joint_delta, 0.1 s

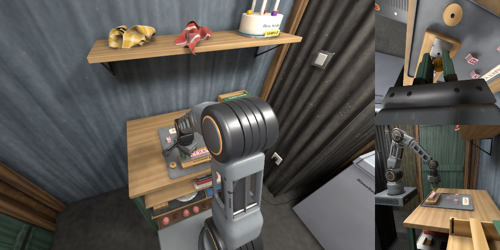R joints 0 12 125 0 43 -119, 420 3 947, 1 0 -100, 87 50 1, 21. Torso joints 489. Base. Camera 18 138 1523, 69 -25 -67, -34 -94 0

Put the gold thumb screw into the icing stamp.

R501520505500475499490 B500500500
